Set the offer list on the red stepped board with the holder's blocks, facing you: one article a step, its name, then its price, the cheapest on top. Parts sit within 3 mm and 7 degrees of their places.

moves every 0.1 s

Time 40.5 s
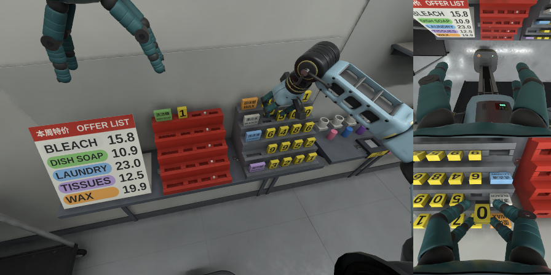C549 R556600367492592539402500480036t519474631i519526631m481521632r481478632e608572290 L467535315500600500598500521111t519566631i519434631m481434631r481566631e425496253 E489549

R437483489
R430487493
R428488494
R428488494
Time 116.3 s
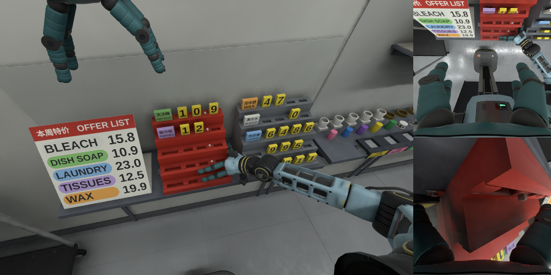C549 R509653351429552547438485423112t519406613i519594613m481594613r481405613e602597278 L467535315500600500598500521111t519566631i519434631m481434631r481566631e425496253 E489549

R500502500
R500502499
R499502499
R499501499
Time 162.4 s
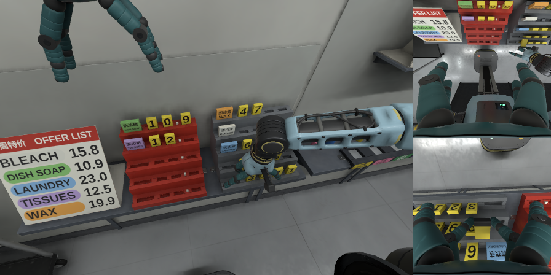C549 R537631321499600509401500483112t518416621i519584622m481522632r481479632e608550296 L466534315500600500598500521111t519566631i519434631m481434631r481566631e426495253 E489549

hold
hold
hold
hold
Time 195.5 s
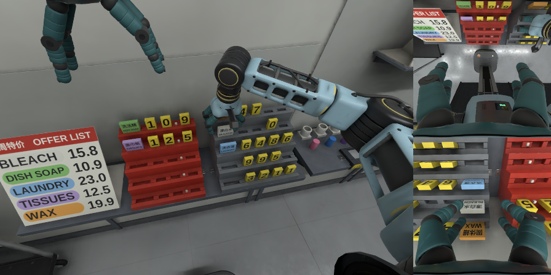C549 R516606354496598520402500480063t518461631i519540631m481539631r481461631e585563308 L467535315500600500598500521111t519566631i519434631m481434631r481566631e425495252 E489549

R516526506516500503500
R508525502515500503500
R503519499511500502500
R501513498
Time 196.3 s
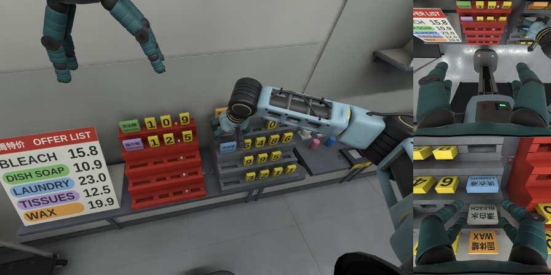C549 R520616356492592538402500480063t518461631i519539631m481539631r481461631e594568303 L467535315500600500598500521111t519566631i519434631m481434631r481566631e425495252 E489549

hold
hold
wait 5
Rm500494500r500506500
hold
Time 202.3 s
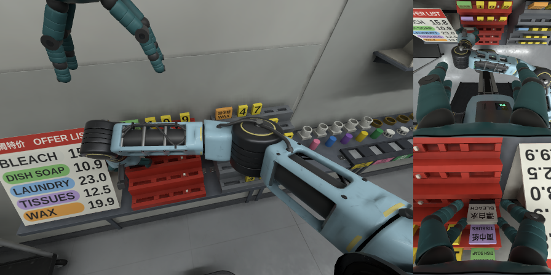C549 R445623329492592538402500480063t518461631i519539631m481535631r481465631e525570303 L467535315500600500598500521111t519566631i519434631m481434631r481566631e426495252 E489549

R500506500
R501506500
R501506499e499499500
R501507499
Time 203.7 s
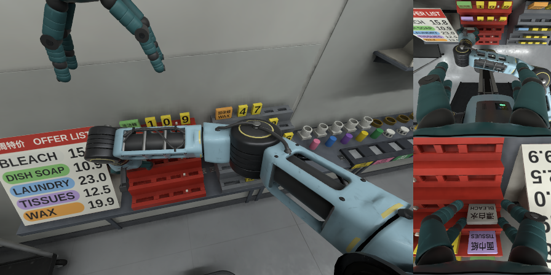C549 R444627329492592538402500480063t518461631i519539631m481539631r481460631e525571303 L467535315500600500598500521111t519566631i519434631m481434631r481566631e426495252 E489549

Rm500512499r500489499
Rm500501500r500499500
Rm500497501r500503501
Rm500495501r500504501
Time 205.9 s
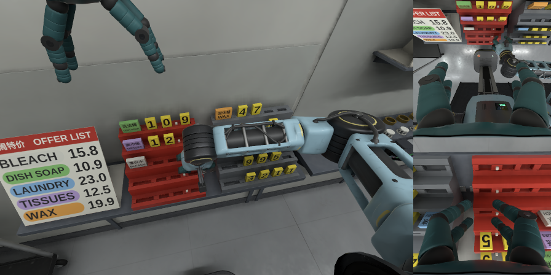C549 R496625329491592539402499479035t518474631i519525631m481525631r481475631e577571309 L467535315500600500598500521111t519566631i519434631m481434631r481566631e425495252 E489549

R577512503
R577512503
R577512503
R577512502
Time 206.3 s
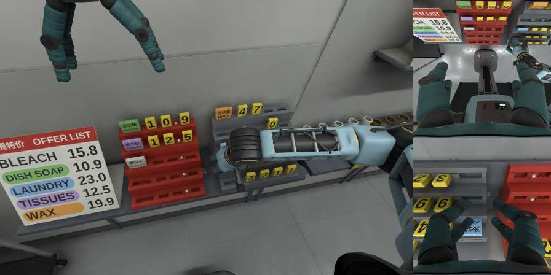C549 R521629330491592538402499479035t518474631i519525631m481525631r481475631e600569298 L467534315500600500598500521111t519566631i519434631m481434631r481566631e425495252 E489549

R577512502
R576511502
R576511502
R575511502
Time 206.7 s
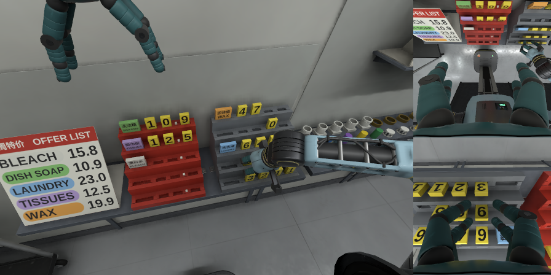C549 R545633331491592538402499479035t518474631i519525631m481525631r481475631e617563280 L467534315500600500598500521111t519566631i519434631m481434631r481566631e425495252 E489549

R575511502
R574510503
R570510503
R563511504
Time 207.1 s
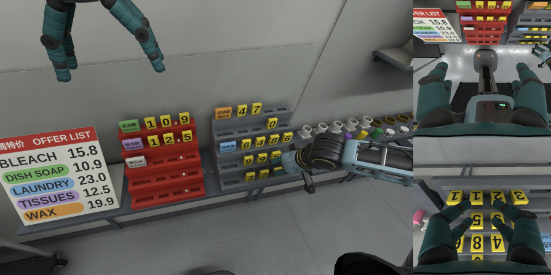C549 R569636333491592538402499479035t518474631i519526631m481525631r481475631e625556264 L467534315500600500598500521111t519566631i519434631m481434631r481566631e425495253 E489549

R549517506
R535522509
R519526508
R509525506
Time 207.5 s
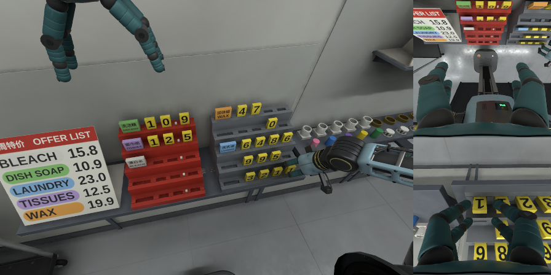C549 R582643336491592538402499479035t518474631i519526631m481525631r481475631e626555260 L467534316500600500598500521111t519566631i519434631m481434631r481566631e425495253 E489549

R502520502
R500513500
R499507499
hold
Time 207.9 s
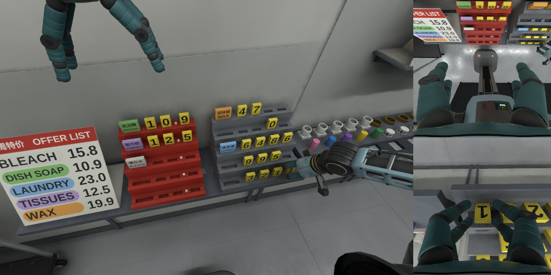C549 R583648336492592538402500480035t518474631i519526631m481525631r481475631e625557263 L467535315500600500598500521111t519566631i519434631m481434631r481566631e425495252 E489549

R500501499
hold
hold
R499499499
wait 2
R498499499
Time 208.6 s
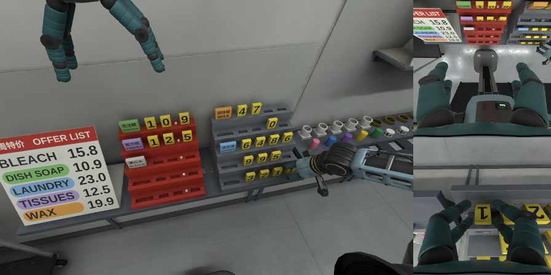C549 R583649336492592538402500480035t518474631i519526631m481525631r481475631e625557263 L467534315500600500598500521111t519566631i519434631m481434631r481566631e425495253 E489549

R497499499
hold
hold
hold
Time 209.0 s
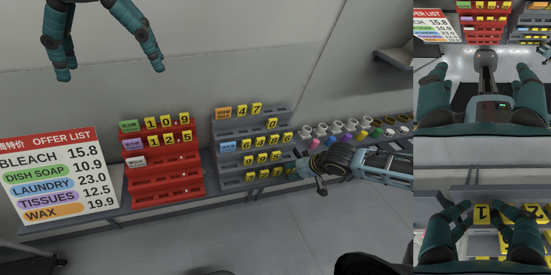C549 R582649336492592538402500480035t518474631i519526631m481525631r481475631e625557263 L467535315500600500598500521111t519566631i519434631m481434631r481566631e425495253 E489549

Rm500494500r500506500
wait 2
Rm500495499r500505500
Rm500492499r500508499
Rm500490498r500510498
Rm500488497r500512497
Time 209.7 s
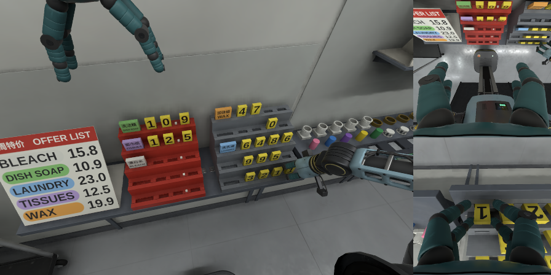C549 R582649336492592538402500480035t518474631i519526631m481522632r481478632e625557263 L467535316500600500598500521111t519566631i519434631m481434631r481566631e425495253 E489549

Rm500486496r500514496
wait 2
R499494499
R499486498
R500472495
R499461489
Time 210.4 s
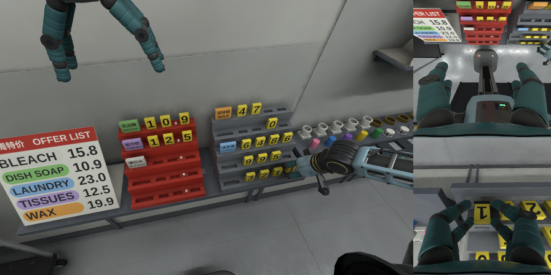C549 R582645336492592538402500480035t518474631i519526631m481522632r481478632e625556261 L467535315500600500598500521111t519566631i519434631m481434631r481566631e425495252 E489549

R492457482
R481460476e504491478
R462468479
R445476486
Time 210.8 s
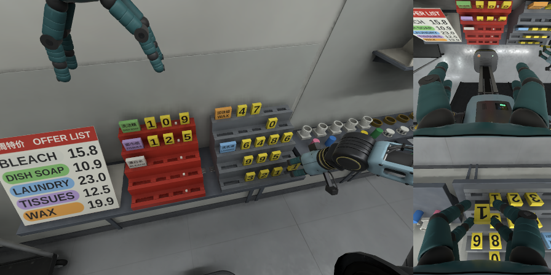C549 R578633330492592538402500480035t518474631i519526631m481522632r481478632e627552255 L467534316500600500598500521111t519566631i519434631m481434631r481566631e425495253 E489549

R432482492
R426485496
R425486496
R424486496e471521565
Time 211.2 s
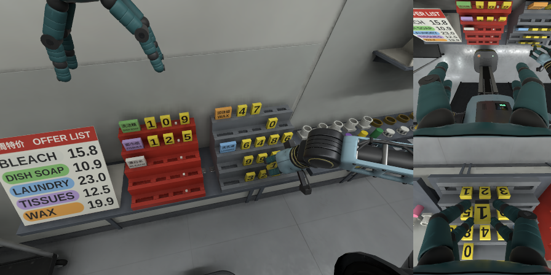C549 R556628328492592538402500480035t518474631i519526631m481522632r481478632e623558269 L467535316500600500598500521111t519566631i519434631m481434631r481566631e425495253 E489549

R424486496e463519567
R424486496
R424486496
R424486497
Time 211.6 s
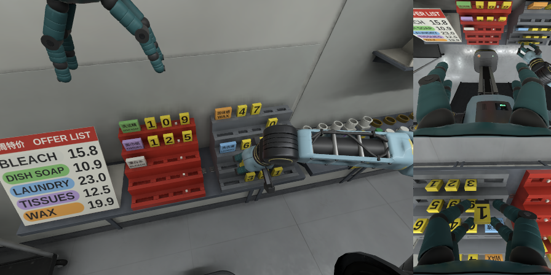C549 R532624328492592538402500480035t518474631i519526631m481522632r481478632e610564290 L467535315500600500598500521111t519566631i519434631m481434631r481566631e425495253 E489549

R424486496
R424486496e429508546
R424485495e426504539
R424486495e424502531
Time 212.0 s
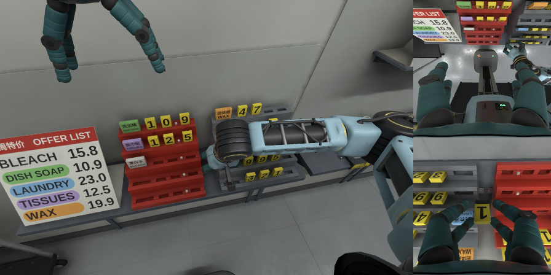C549 R508620327493592538402501480035t518474631i519526631m481522632r481478632e588568306 L467535315500600500598500521111t519566631i519434631m481434631r481566631e425495252 E489549

R424486495e425499524
R424486496e424499516
R425486496e425497509
R426488498e426497502
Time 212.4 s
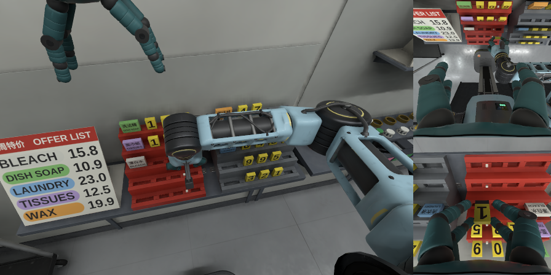C549 R484615326493592538402501480035t518474631i519526631m481522632r481478632e563567313 L467535315500600500598500521111t519566631i519434631m481434631r481566631e426495252 E489549

R432494504e434496497
R441501511
R458513516
R474521518
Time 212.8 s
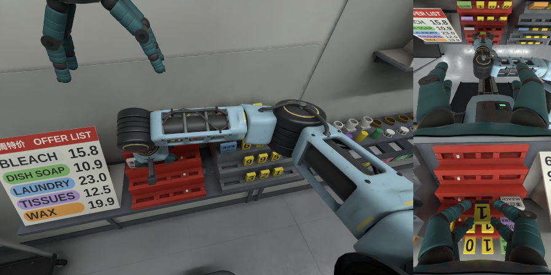C549 R464615328493592538402501480035t518474631i519526631m481522632r481478632e544567311 L467535315500600500598500521111t519566631i519434631m481434631r481566631e426495252 E489549

R488523515
R497519509
R500512504
hold
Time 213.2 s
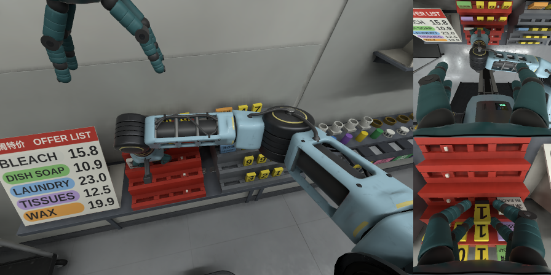C549 R460621332493592538402500480035t518474631i519526631m481522632r481478632e541569310 L467535315500600500598500521111t519566631i519434631m481434631r481566631e426495252 E489549

hold
R501501500
hold
hold
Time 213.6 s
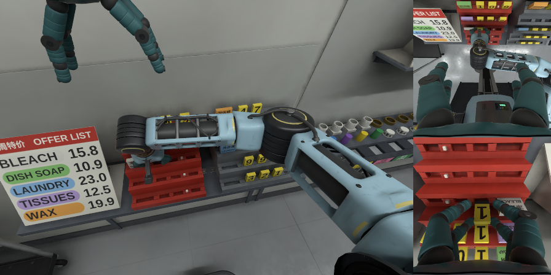C549 R460622332492592538402500480035t518474631i519526631m481522632r481478632e541570310 L467535315500600500598500521111t519566631i519434631m481434631r481566631e426495252 E489549

hold
hold
R502499499
R503500499
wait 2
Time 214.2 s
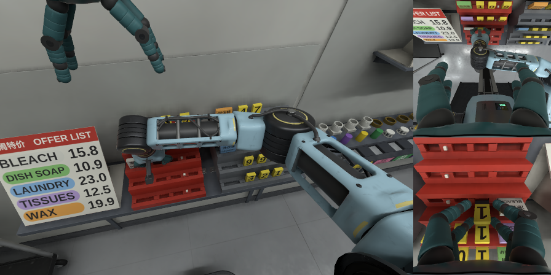C549 R461622332492592538402500480035t518474631i519526631m481522632r481478632e542570310 L467535315500600500598500521111t519566631i519434631m481434631r481566631e426495252 E489549

hold
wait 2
R501500500
R501502500
R501504500
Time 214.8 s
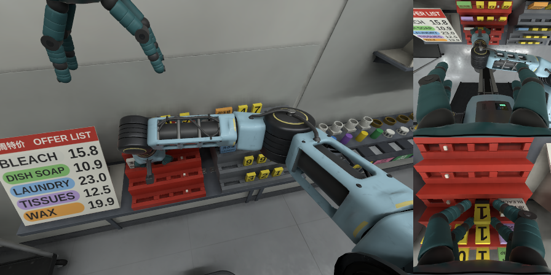C549 R461623333492592538402500480035t518474631i519526631m481522632r481478632e542570310 L467535315500600500598500521111t519566631i519434631m481434631r481566631e426495252 E489549

R500506499
R500506499
R500507499
R501507499
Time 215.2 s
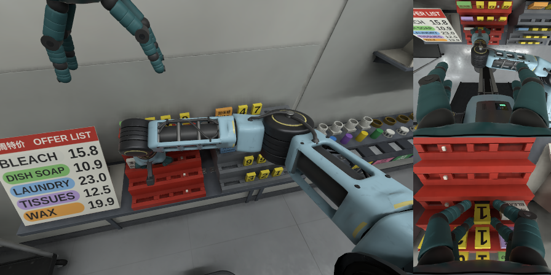C549 R461625333492592538402500480035t518474631i519526631m481522632r481478632e542571310 L467535315500600500598500521111t519566631i519434631m481434631r481566631e426495252 E489549

R501507499
R501506499
hold
hold
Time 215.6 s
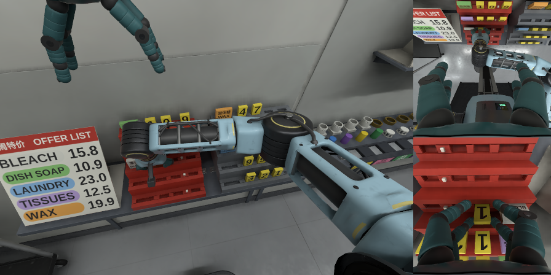C549 R461627333492592538402500480035t518474631i519526631m481522632r481478632e542572309 L467535315500600500598500521111t519566631i519434631m481434631r481566631e426495252 E489549

hold
Rm500506500r500494500
Rm500510500r500490500
hold
hold
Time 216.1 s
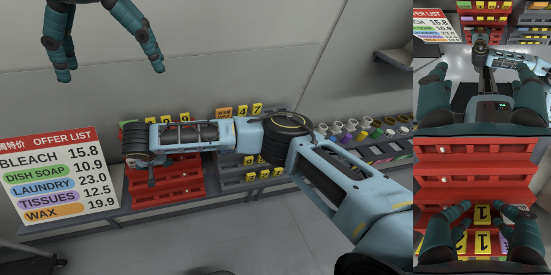C549 R461627333492592538402500480035t518474631i519526631m481528632r481470632e542572309 L467535315500600500598500521111t519566631i519434631m481434631r481566631e426495252 E489549

Rm500501499r500500499
Rm500499499r500503499
Rm500496499r500504500
Rm500497500
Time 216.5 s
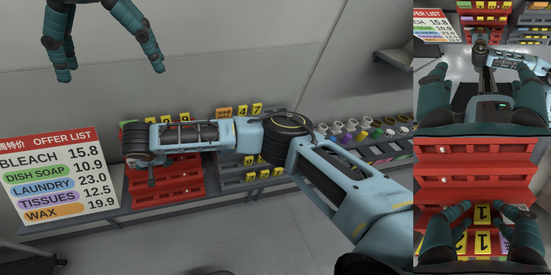C549 R461627333492592538402500480035t518474631i519526631m481527631r481472631e542572309 L467535315500600500598500521111t519566631i519434631m481434631r481566631e426495252 E489549

hold
R501499499m500500501
Rm500501500
Rr500500499
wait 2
R501492498
R502485497
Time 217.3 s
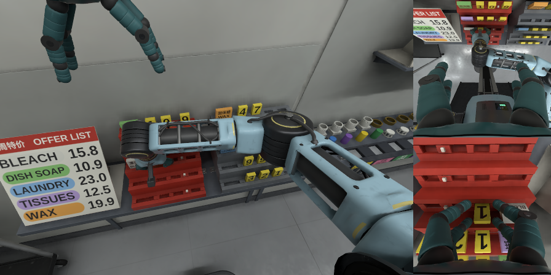C549 R461626333492592538402500480035t518474631i519526631m481527631r481473631e542572309 L467535315500600500598500521111t519566631i519434631m481434631r481566631e426495252 E489549

R509476493
R519473490
R536479492
R552489497e550494508
